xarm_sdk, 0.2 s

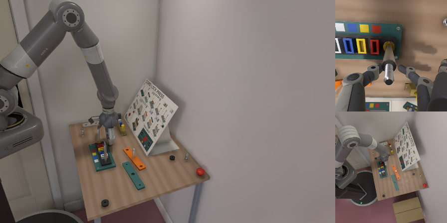R 473 -117 824, 2 3 -100, 51 86 3, 36, tips 0 -31 176, 30 125 157, 0 29 178, -30 124 157. Base. Camera -228 -884 1543, 77 45 -46, 54 -84 9
arm.set_servo_cartesian([473.3, -117.4, 824.0, 178.0, 0.2, 149.3])
arm.set_gripper_position(203)
arm.move_thumb(0.0, -31.1, 175.7)
arm.move_index(30.3, 124.8, 157.0)
arm.move_middle(0.0, 28.5, 178.1)
arm.move_ring(-30.3, 124.1, 157.5)
base.move(0.0, 0.0, 0.0)

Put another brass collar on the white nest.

arm.set_servo_cartesian([473.1, -117.1, 810.6, 178.0, 0.3, 149.3])
arm.set_gripper_position(202)
arm.move_thumb(0.0, -30.6, 175.6)
arm.move_index(30.3, 124.2, 156.7)
arm.move_middle(0.0, 28.7, 178.0)
arm.move_ring(-30.3, 124.4, 157.2)
